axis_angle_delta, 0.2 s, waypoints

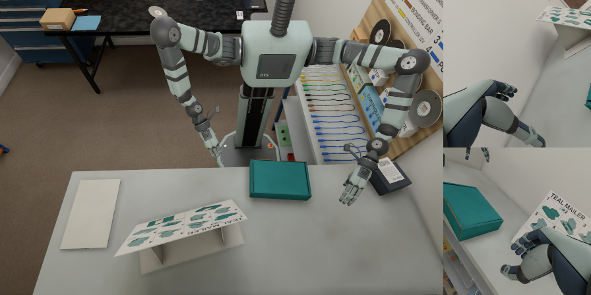R 393 -233 1020, -1 31 -95, 95 29 9, 30, tips 13 18 104, 18 61 106, 4 61 105, -10 61 102. L 597 244 1041, 34 -23 -91, -77 50 -41, 81, tips 13 10 103, 18 -89 104, 4 -90 105, -11 -90 102. Base. Camera 886 -222 1874, -50 0 -86, 0 100 0

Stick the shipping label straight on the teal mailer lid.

right position: 0.2 -5.1 0.7; rotation: 0.26 0.22 -0.94 14.8; gripper: 3.1; thumb: 0.0 -0.1 0.0; index: 0.0 0.0 0.0; middle: 0.0 0.0 0.0; ring: 0.0 0.0 0.0
left position: 0.5 1.4 0.3; rotation: -0.16 -0.85 -0.50 2.9; thumb: 0.0 -0.1 0.1; index: 0.0 0.0 0.0
base: 0.0 0.0 0.0
